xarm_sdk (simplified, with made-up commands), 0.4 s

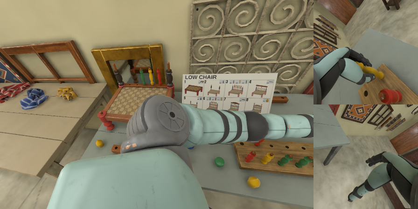R 534 -212 333, -1 0 -100, 100 0 -1, 81, tips 13 -10 103, 18 89 104, 3 90 105. L 705 164 96, 1 1 -100, -91 42 0, 16, tips 13 -23 104, 20 -51 106, 6 -52 105. Base. Head 81 43. Camera 79 82 640, 1 72 -69, 98 -15 -14
right.set_servo_cartesian([534.3, -212.4, 333.1, -179.6, 0.2, 89.9])
right.set_gripper_position(850)
right.move_thumb(12.6, -10.3, 103.3)
right.move_index(17.8, 89.0, 104.3)
right.move_middle(3.4, 89.6, 105.3)
left.set_servo_cartesian([704.5, 163.6, 96.2, -179.8, 0.5, -114.9])
left.set_gripper_position(165)
left.move_thumb(12.5, -23.5, 104.4)
left.move_index(20.2, -51.2, 105.5)
left.move_middle(5.5, -52.2, 105.0)
base.move(0.0, 0.0, 0.0)
head.move(81.2, 43.0)

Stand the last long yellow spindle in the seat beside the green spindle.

right.set_servo_cartesian([534.6, -212.6, 332.9, -179.6, 0.2, 89.9])
left.set_servo_cartesian([704.2, 163.7, 139.9, -179.8, 0.5, -113.4])
left.set_gripper_position(5)
left.move_thumb(13.5, -31.5, 102.3)
left.move_index(19.1, -48.8, 104.5)
left.move_middle(5.0, -49.3, 103.9)
